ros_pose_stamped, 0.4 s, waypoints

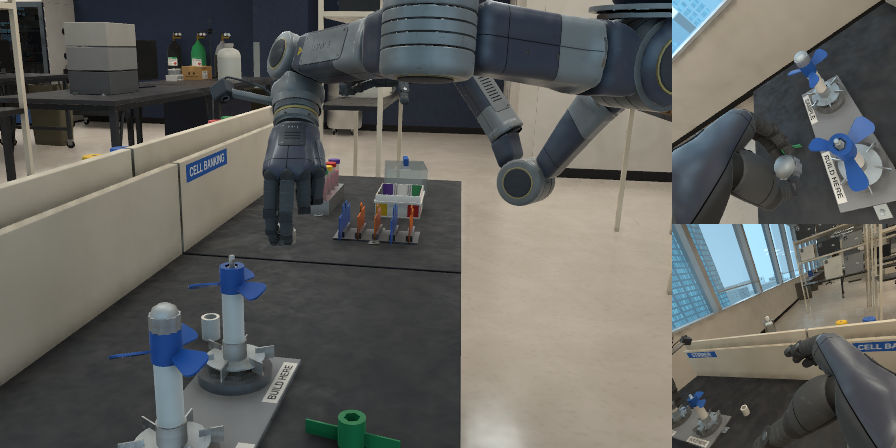R 537 -87 365, -2 85 -52, 94 19 27, 96, tips 15 -12 123, 21 106 124, 4 106 125, -13 107 122, -28 104 102. L 478 372 212, 0 0 -100, 42 -91 0, 23, tips 15 -27 124, 23 -64 126, 6 -66 125, -10 -43 56, -22 -42 51. Base. Camera 77 1078 438, 40 -88 -26, -91 -42 1
right_pose: {position: {x: 0.5366, y: -0.0874, z: 0.3649}, orientation: {x: -0.499, y: -0.716, z: -0.392, w: 0.291}}
right_gripper: {position: 0.0960}
right_thumb: {thumb_x: 0.0149, thumb_y: -0.0120, thumb_z: 0.1231}
right_index: {index_x: 0.0211, index_y: 0.1056, index_z: 0.1242}
right_middle: {middle_x: 0.0039, middle_y: 0.1063, middle_z: 0.1253}
right_ring: {ring_x: -0.0126, ring_y: 0.1067, ring_z: 0.1216}
right_little: {little_x: -0.0281, little_y: 0.1044, little_z: 0.1022}
left_pose: {position: {x: 0.4784, y: 0.3716, z: 0.2123}, orientation: {x: 0.977, y: 0.212, z: 0.002, w: 0.002}}
left_gripper: {position: 0.0231}
left_thumb: {thumb_x: 0.0148, thumb_y: -0.0269, thumb_z: 0.1241}
left_index: {index_x: 0.0234, index_y: -0.0640, index_z: 0.1256}
left_middle: {middle_x: 0.0057, middle_y: -0.0660, middle_z: 0.1253}
left_ring: {ring_x: -0.0097, ring_y: -0.0430, ring_z: 0.0557}
left_little: {little_x: -0.0219, little_y: -0.0421, little_z: 0.0508}
base: {forward: 0.0000, left: 0.0000, turn_left: 0.000}

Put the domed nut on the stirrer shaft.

right_pose: {position: {x: 0.5363, y: -0.0870, z: 0.3650}, orientation: {x: -0.498, y: -0.716, z: -0.393, w: 0.291}}
left_pose: {position: {x: 0.4782, y: 0.3720, z: 0.2126}, orientation: {x: 0.977, y: 0.212, z: 0.002, w: 0.002}}
left_gripper: {position: 0.0082}
left_thumb: {thumb_x: 0.0159, thumb_y: -0.0383, thumb_z: 0.1214}
left_index: {index_x: 0.0227, index_y: -0.0590, index_z: 0.1239}
left_middle: {middle_x: 0.0056, middle_y: -0.0607, middle_z: 0.1233}
left_ring: {ring_x: -0.0098, ring_y: -0.0432, ring_z: 0.0556}
left_little: {little_x: -0.0212, little_y: -0.0414, little_z: 0.0514}
base: {forward: 0.0583, left: 0.0303, turn_left: -0.001}
